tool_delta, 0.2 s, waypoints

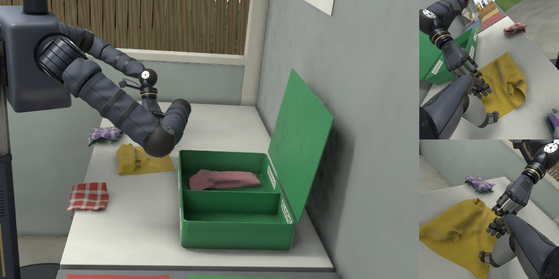R -122 774 1682, -9 100 -3, -39 0 92, 46, tips 15 16 124, 21 77 125, 4 77 125, -13 77 122, -27 79 109. L -187 772 1810, -10 99 -4, -37 0 93, 45, tips 15 -17 124, 21 -77 125, 4 -77 125, -12 -77 122, -27 -80 109. Base. Camera 832, 3 39 92, 100 -8 0

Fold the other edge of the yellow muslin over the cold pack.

R459503499501489498501t500500500i500500500m500500500r500500500l500500500 L454497501500489500501t500500500i500500500m500500500r500500500l500500500 B500500500
